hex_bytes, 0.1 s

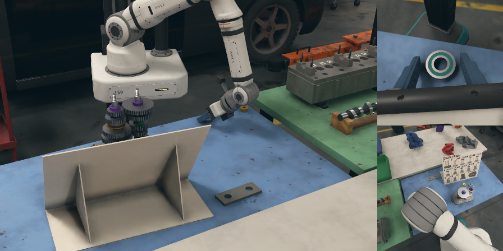R 82 886 1681, -53 67 52, 70 0 71, 61. Base. Camera 902, 1 48 88, 100 -2 0

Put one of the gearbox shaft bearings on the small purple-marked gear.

800800800800800800BB9800800800
